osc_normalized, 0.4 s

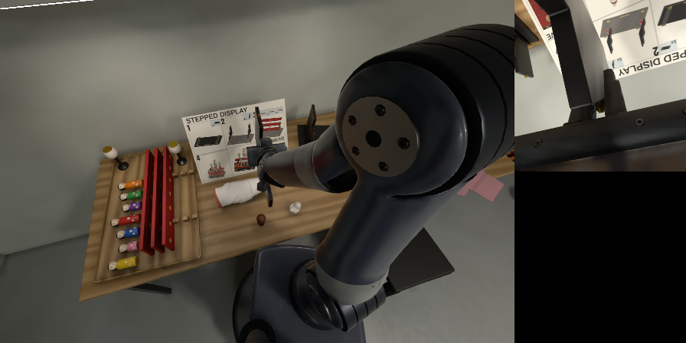R 451 192 295, 78 20 -59, -25 97 1, 12. Base. Head 6 57. Camera 10 161 825, 54 6 -84, 10 -99 0

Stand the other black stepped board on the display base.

[0.146, -0.385, -0.006, 0.004, 0.007, -0.032, 1.00, 0.000, 0.000, 0.000, 0.000, 0.000]
